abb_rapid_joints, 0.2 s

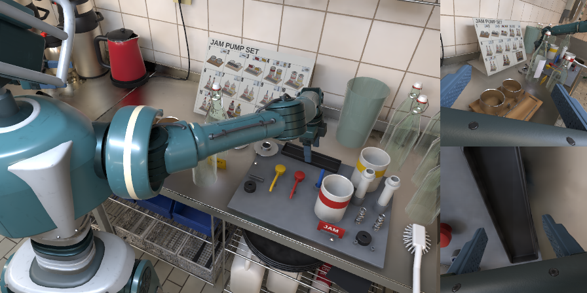R joints 88 65 -118 50 -83 68 -79, 434 -651 47, -8 -18 -98, 90 -43 0, 76. L joints 67 66 -76 98 -12 45 -93, 498 168 274, 24 -97 -10, -97 -24 -1, 110. Torso joints 502. Base. Camera -400 -401 819, 73 6 -68, 7 -100 0
T_ROB_R: MoveAbsJ [88.1,65.4,-118.3,50.1,-82.8,68.5,-79.2], vmax, fine, tool0;
T_ROB_R: g_MoveTo 75.5;
T_ROB_L: MoveAbsJ [67.3,66.4,-75.9,98.0,-12.3,45.1,-92.9], vmax, fine, tool0;
T_ROB_L: g_MoveTo 110.0;
Set_torso [501.9];
Set_base [0.0,0.0,0.0];

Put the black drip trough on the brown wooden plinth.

T_ROB_R: MoveAbsJ [85.8,64.5,-118.2,49.1,-82.3,66.4,-78.9], vmax, fine, tool0;
